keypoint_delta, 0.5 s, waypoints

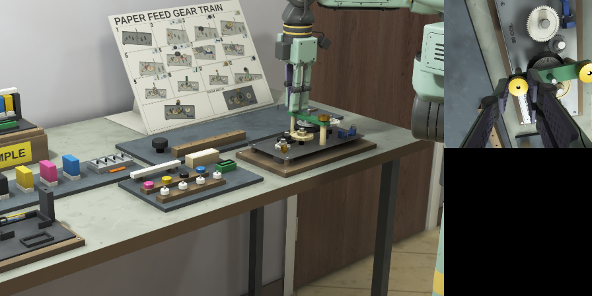R 166 462 1593, 0 100 0, 47 0 -89, 23. Base. Camera 570, 0 34 94, 100 -1 0

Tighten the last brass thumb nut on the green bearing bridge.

R499499500472501494529500504 B500500500
